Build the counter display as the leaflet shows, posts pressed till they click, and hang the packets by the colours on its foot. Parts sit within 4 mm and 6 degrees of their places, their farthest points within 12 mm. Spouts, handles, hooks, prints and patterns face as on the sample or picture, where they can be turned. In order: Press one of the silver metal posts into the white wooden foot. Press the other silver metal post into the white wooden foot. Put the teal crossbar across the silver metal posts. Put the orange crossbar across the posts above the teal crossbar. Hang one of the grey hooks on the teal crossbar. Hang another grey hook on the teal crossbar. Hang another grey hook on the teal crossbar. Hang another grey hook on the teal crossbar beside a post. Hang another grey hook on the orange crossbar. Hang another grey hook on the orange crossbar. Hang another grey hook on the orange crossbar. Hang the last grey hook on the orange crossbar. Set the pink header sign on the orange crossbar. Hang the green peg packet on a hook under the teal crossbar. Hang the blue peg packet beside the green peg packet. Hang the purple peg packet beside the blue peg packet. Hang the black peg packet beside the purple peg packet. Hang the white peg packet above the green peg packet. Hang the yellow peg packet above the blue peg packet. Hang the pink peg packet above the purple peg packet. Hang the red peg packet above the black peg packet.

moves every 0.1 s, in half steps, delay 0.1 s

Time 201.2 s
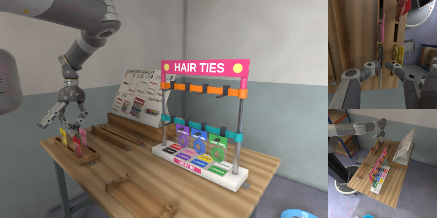C514 R395567451498599485432487428013t500481676i530625657m500517678r470622660e457467390

Rt500505500m500495500r500503497
hold
Rt500505500m500495500
Rt500505500m500495500
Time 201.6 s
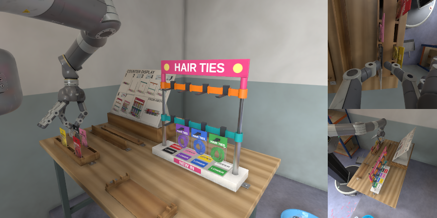C514 R395567451498599485432487428004t500485676i530625657m500513678r470621660e457467390

Rt500505500m500495500
Rt500505500m500495500
R500490500t500502499i500499501m500496498r500503497
R500474500t500505497i500494505m500489495r500500499
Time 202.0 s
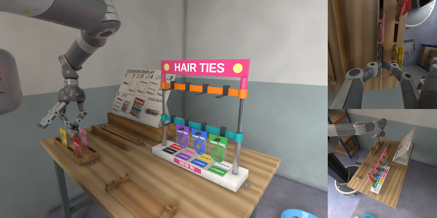C514 R395566451498599485432487428000t500488676i530624657m500510679r470621661e457467390

R500456500t500509495i500493506m500483491r500496503
R500442498t500510495i500492506r500494505
R500426500t500511495i500492506m500483492r500495504e507458495
R500410500i500492506r500496503e507452493
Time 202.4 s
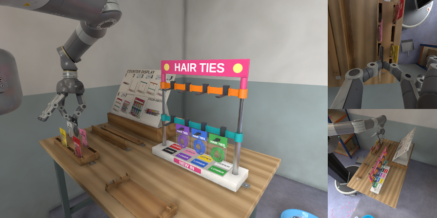C514 R395554451498599485432488428000t500489675i530616664m500508678r470613667e458459389

R515408494500500498500i500492505r500496502e516446488
R536422484502500496500i500492505r500497502
R562456473507500493500i500492505r500498501
R585492464509500489500i500492505r500495503e569468460
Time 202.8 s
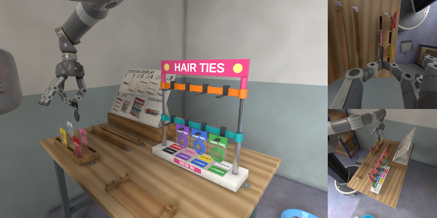C514 R400538449500599487432491427000t500489675i530607670m500508678r470609670e462450386

R598516458510500487500i500492505r500496503e576482455
R600520456510502487500i500493503r500495503e575480449
R600520456512502487500i500496502r500498501e569476446
R600520456512500487500i500497501r500501499e563478445
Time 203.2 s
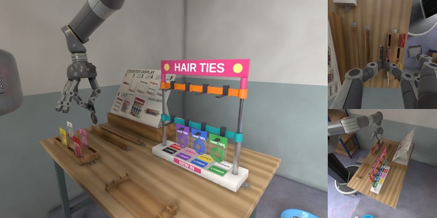C514 R425542439510599497431505428000t500489675i530597675m500508678r470603673e482442373

R600520456510500487500i500497501r500500499e559480443
R600522456510502487500r500498501e555482442
R600520458512502487500r500496502e552482440
R600520456512500487500r500495503e548486439
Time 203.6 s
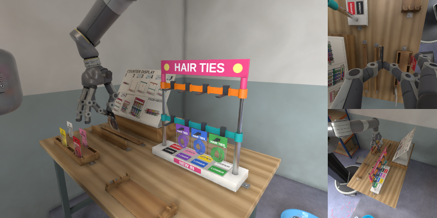C514 R447546430520598506432518429000t500489675i530594676m500508678r470602673e495438359

R598520456510500487500e544482437
R600520458512500487500e538484438
R598520458512500487500e536488438
R598520458510502487500e534492440
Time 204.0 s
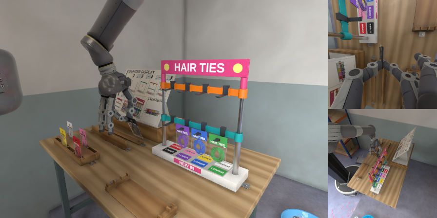C514 R469551420529595515434531431000t500489675i530594676m500508678r470598675e505435345

R593516465509502489500e529494443
R586512476507500493500e525496447
R570506486e517496458
R551502494500500498500e512498471
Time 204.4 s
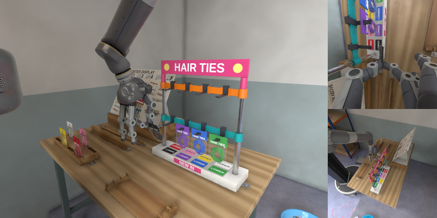C514 R488553415534592519436538433000t500489675i530594676m500508678r470598676e510434333

R531500498
hold
hold
hold
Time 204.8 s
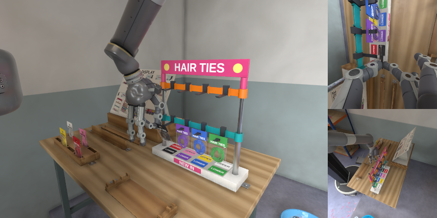C514 R492553414534592519436538433000t500489675i530594676m500508678r470598676e511434331

R507498509
R516498516502500498500
R520502519505502495500
R518504518509500489500
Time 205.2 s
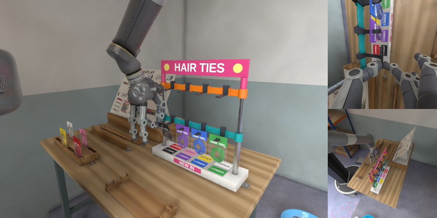C514 R495553417536591521436540434000t500489675i530594676m500508678r470598676e511434332

R516504518516500484500
R514502518521500480500e499510512
R512502516518500482500
R510500513514500488500
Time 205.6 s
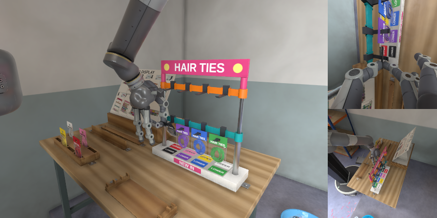C514 R499554421547582532442556440000t500489675i530594676m500508678r470598676e510436335

R505500507509500493500
hold
hold
hold
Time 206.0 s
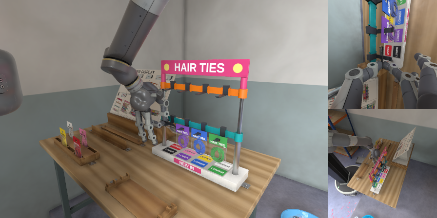C514 R499554422549580535444560443000t500489675i530594676m500508678r470598676e510436336

Rt500505498m500492497
Rt500499500m500499500
Rt500498500m500501500
Rt500497500m500503500
Rt500497499m500504499
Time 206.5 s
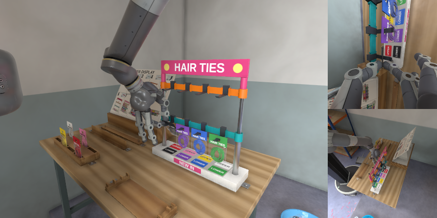C514 R499554422549580535444560443001t500486676i530594676m500510678r470598676e510436336

Rt500495500i500509496m500506500r500508496
Ri500517491m500505500r500515491
Ri500517491r500514491
R500494500i500516489r500516488
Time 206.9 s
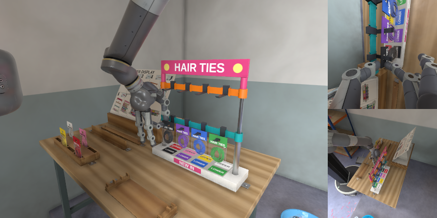C514 R499554422549580535444560443011t500482676i530608669m500516678r470610669e510436336

R498484498i500515489r500513490
R495478493i500511491r500510492
R489478489i500507494
R479480477i500502498r500502498
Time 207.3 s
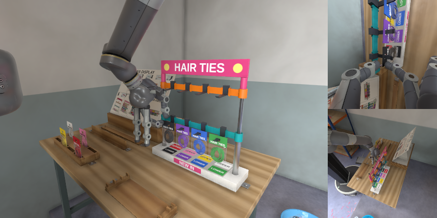C514 R498550421549580535444560443012t500481676i530621660m500517678r470623658e509433334

R464484461e497482490
R442488467496500503500i500503497r500501499e494488503
R420492492493500507500i500505496r500503497e484496532
R407496521489500511500e475504555
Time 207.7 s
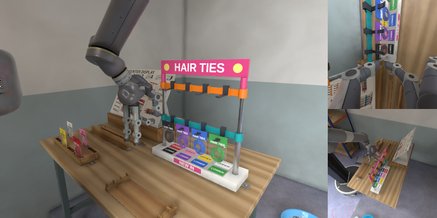C514 R486547415547582533443557441012t500481676i530621661m500517678r470622659e507430336

R403498538486500512500e470512567
R406498545486500512500e467518569
R406498547486498512500i500502498e466520566
R406498547486498514500e464520562
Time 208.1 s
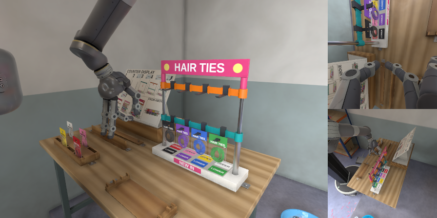C514 R465547424539589525438545436012t500481676i530624658m500517678r470622659e500433351

R406498547488500515500e460524562
R406498547488500515500e458528561
R406498547486500512500e454528561
R406498547486500512500e451526558
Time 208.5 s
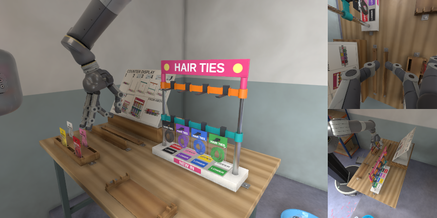C514 R444546434530594515434532432012t500481676i530623659m500517678r470622659e490439365

R406498545488498515500e449528554
R408498545488498515500e447532552
R408498547488500513500e441532551
R406498547488500513500e436530549
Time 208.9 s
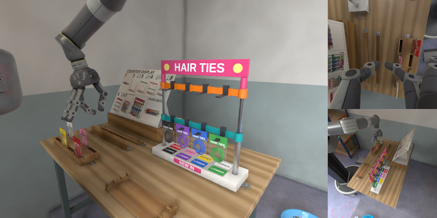C514 R423546444520598506432518429012t500481676i530623659m500517678r470622659e477445377

R406498545488498515500e432530546
R408498545488498515500e426530543
R408498545488500513500e420534541
R406500547488500513500e415536536
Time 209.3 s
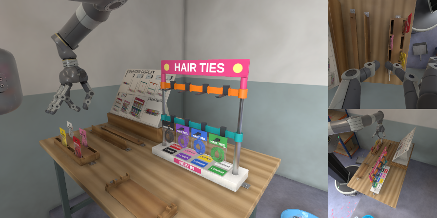C514 R402546454510599496431504428012t500481676i530623659m500517678r470622659e460452387

R408502545488500515500e407532533
R420516541490500513500e412538525
R440540531493500511500e427550519
R465556520493498509500e450556510
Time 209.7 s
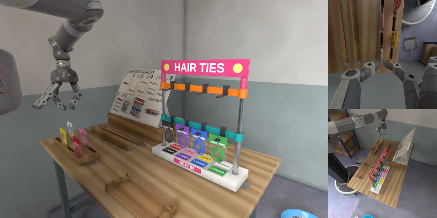C514 R384550462500599486432490428012t500481676i530623659m500517678r470622659e440461393

R489558509
R500552502500500504500
R502546500
R502540500
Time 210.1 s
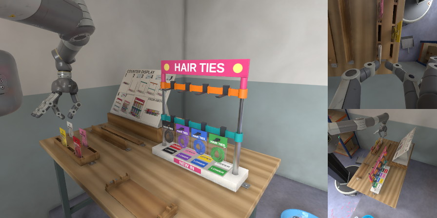C514 R382562463497599484432486428012t500481676i530623659m500517678r470622659e436470394

R500534500
R500522500
R502510500
hold
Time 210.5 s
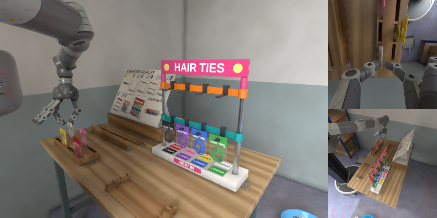C514 R382567463497599484432486428012t500481676i530623659m500517678r470622659e435473394

hold
hold
Rt500505500i500502498m500495500r500503497
hold
hold
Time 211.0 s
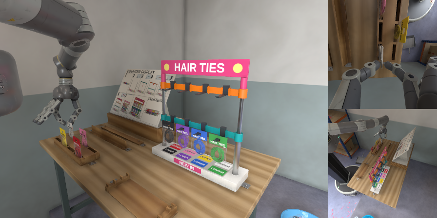C514 R382567464497599484432487428006t500484676i530622659m500514678r470622660e435473394

Rt500505500m500495500r500503497
Rt500505500m500495500
Rt500505500m500495500
R500492500t500502499m500496498r500503497
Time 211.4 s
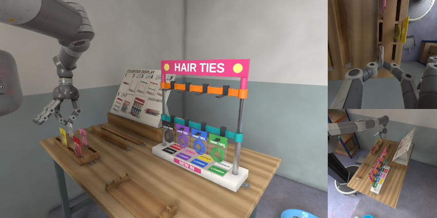C514 R382567464497599484432487428000t500488676i530622660m500510679r470621660e435473394

R500476500t500505497i500499500m500490495r500500499
R500458500t500509495i500495504m500483491r500496503e510482499
R500444500t500510495i500493506r500494505
R515442490500500498500t500511495i500494505m500484492r500494504
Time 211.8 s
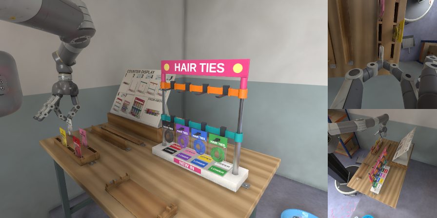C514 R382559464497599485432487428000t500489675i530615666m500509677r470614666e437468394

R539444475502500496500i500495503r500496503
R565456460502500496500i500496503r500497502
R583468452502502496500i500498501r500495503e605460469
R589476446503502494500r500497502e608468461
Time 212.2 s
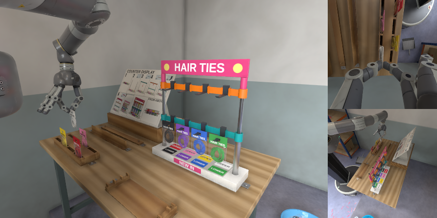C514 R395549456500599488432491427000t500489675i530608671m500509677r470609670e455458390

R591478445503500494500r500497502e598466458
R592480443503500494500i500497502r500496502e590464453
R591480445503500494500i500495503r500498501e585462446
R591480445503500494500r500498501e580466443
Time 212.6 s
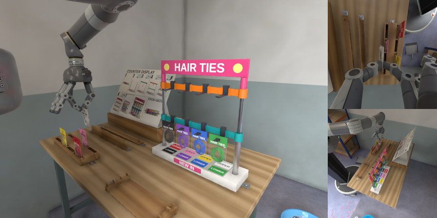C514 R415544444504600492431497427000t500489675i530606671m500509677r470604672e476450379

R591478445503500494500r500497502e574468441
R591478445503500494500i500498501e568464436
R589480444503500494500e563466433
R589478446505502495500i500498501r500500499e559466429
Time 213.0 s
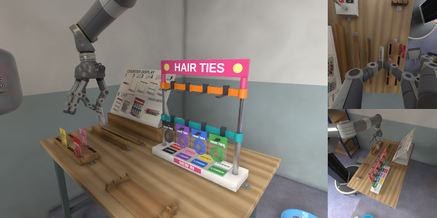C514 R435539432508600495431502427000t500489675i530602673m500509677r470602674e492443364

R591478447505502495500e554464424
R591478445503500494500i500498501r500500499e548466421
R589480444503500494500i500498501m500484493r500496502e544468419
R589480446503500492500i500498501r500494503e538468418
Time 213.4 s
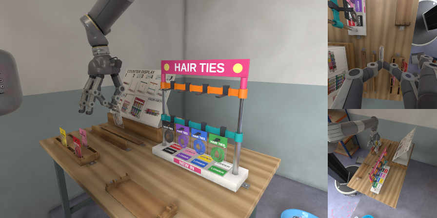C514 R455535420512599499431508428000t500489675i530601674m500509677r470601673e504435346

R589478444503500492500e535470414
R589478444505502495500e529470409
R589478444505502495500e524472406
R589480446505500495500e517474407
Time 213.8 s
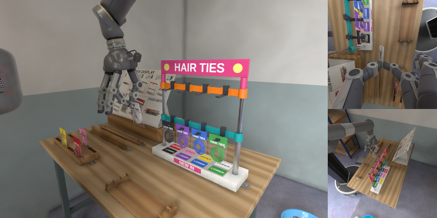C514 R475530407517599503431514429000t500489675i530600675m500509677r470596676e511429325

R589480446503500494500e513476407
R591478445503500492500e507478406
R589478444505502493500e502478405
R589480446505502495500e497480409
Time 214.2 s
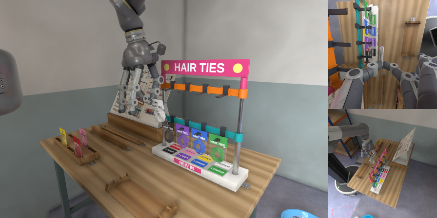C514 R495525395521597507432520429000t500489675i530600675m500509677r470596676e513424304

R589480446505500495500e495486411
R589480446505500495500e491490412
R589480448505500495500e486490420
R586484458503502494500e488496436
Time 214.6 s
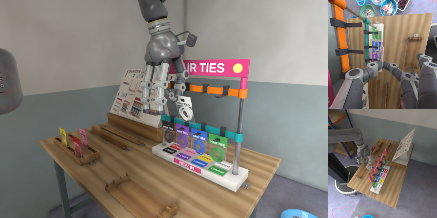C514 R515521384525596510433525430000t500489675i530600675m500509677r470596676e511422284

R580488472e493502457
R564494484500500498500e497504475
R547498494e501506488
R529500497e502506496
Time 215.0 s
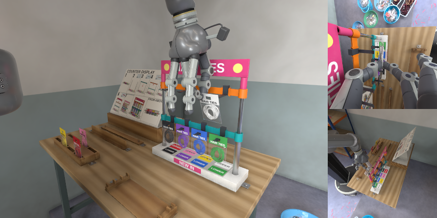C514 R529519379526596511433526430000t500489675i530600675m500509677r470596676e510423277

hold
R502500500
R500500500500500498500
hold
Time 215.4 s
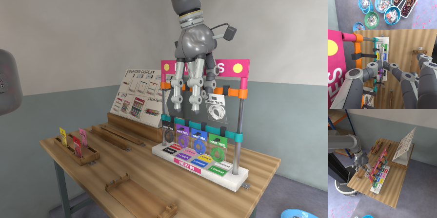C514 R531519379527596511433527430000t500489675i530600675m500509677r470596676e510423277

hold
R505498509
R512498516502500498500
R516502516507500495500
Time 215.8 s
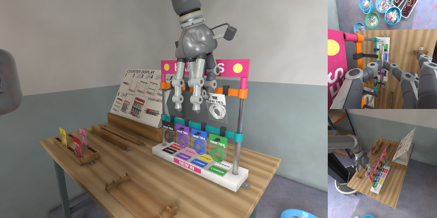C514 R533519381527595512433528431000t500489675i530600675m500509677r470596676e511423279

R514502514511500489500
R512502514516500484500
R512504514521500480500
R510504513523500479500
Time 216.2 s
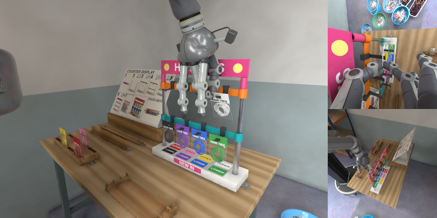C514 R536520384537590522437542435000t500489675i530600675m500509677r470596676e511425276

R509502511523500479500e503520472
R507502509518500482500
R505502507513500490500
R503500504507500495500
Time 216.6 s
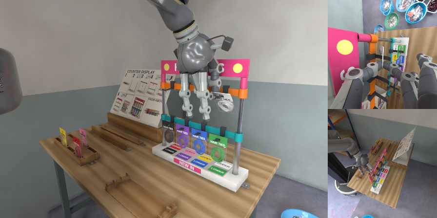C514 R538520387548581534443558442000t500489675i530600675m500509677r470596676e511428271

hold
hold
hold
Rt500505498i500499500m500492497
Rt500501500i500501500m500499500
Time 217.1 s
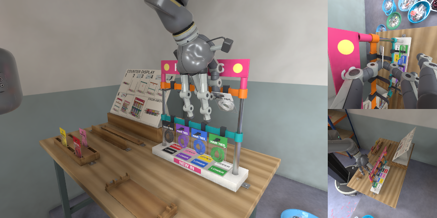C514 R538520387549580535444559442000t500489675i530599675m500509678r470596676e511429271

Rt500498500i500501500m500501500
Rt500497500m500502500
Rt500496499i500499500m500503499
Rt500495500i500506496m500506500r500508496
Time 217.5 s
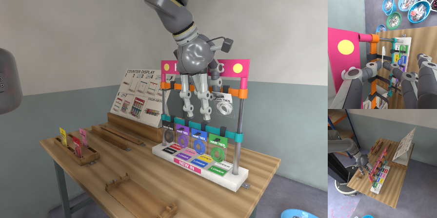C514 R538520387549580535444559442003t500486676i530600675m500511678r470596676e511429271

Rt500495500i500515490m500506500r500517491
Ri500519487m500504500r500520488
Ri500515489r500518487
Ri500511491r500510492
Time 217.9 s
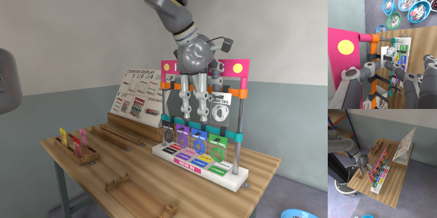C514 R538520387549580535444559442012t500481676i530617663m500517678r470615665e511429271

R500494498i500507494r500508493
R498484498r500505496
R493478493r500504497
R488478486
